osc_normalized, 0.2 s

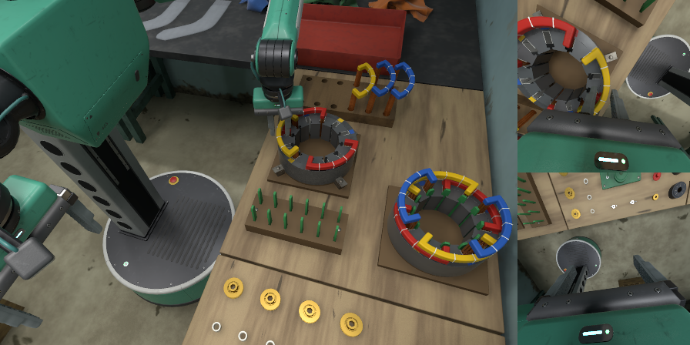R 373 -397 361, 0 0 -100, 0 -100 0, 110. L 492 98 122, 0 0 -100, -96 -28 0, 26. Base. Camera 679 -437 729, -26 53 -81, 94 32 -9

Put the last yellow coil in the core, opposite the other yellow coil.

[-0.002, -0.003, -0.001, 0.000, 0.000, 0.000, -1.00, 0.114, 0.152, 0.110, 0.003, 0.001, -0.022, 0.46, 0.000, 0.000, 0.000]
